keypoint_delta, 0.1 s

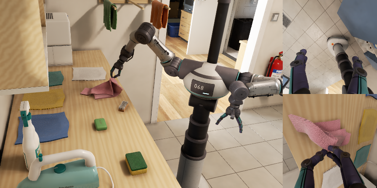R -133 630 1384, -47 87 -16, -83 -49 -27, 0, tips 0 -10 96, 8 0 98, -8 -2 96. L 408 610 897, 0 100 0, -89 0 45, 83, tips 0 50 96, 8 -49 97, -8 -49 97. Camera 740, 3 47 88, 100 -6 0

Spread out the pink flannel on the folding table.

R500499500t500501500i500498498m500501500 L500500500
